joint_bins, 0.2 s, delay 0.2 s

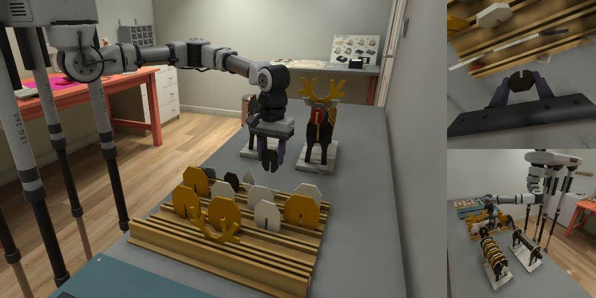R joints -59 90 95 95 91 85 62, 770 110 117, 1 1 -100, -99 14 -1, 48. Torso joints 675. Base. Camera 955 -640 493, -37 83 -41, 92 40 -2

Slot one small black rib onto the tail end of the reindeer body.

125 140 116 126 115 139 132 88 128 128 128 128
